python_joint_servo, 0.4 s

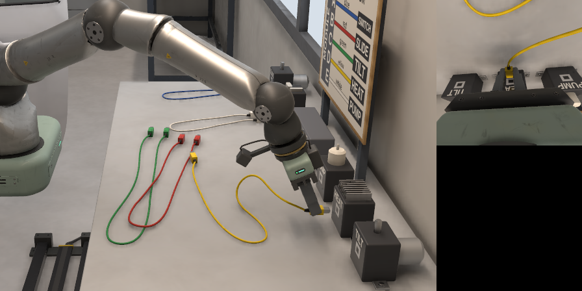R joints 39 57 9 56 7 48 -39, 692 -393 51, 40 -1 -92, 0 100 -1, 16. Torso joints 487. Base. Camera 410 -1505 643, 8 92 -39, 100 -8 3
arm.servo_j([0.681, 0.990, 0.163, 0.969, 0.120, 0.846, -0.678])
arm.gripper.move(0.016)
torso.move(0.487)
base.move(0.000, 0.000, 0.000)

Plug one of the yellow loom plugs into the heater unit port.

arm.servo_j([0.649, 1.030, 0.143, 0.885, 0.107, 0.887, -0.642])
arm.gripper.move(0.000)
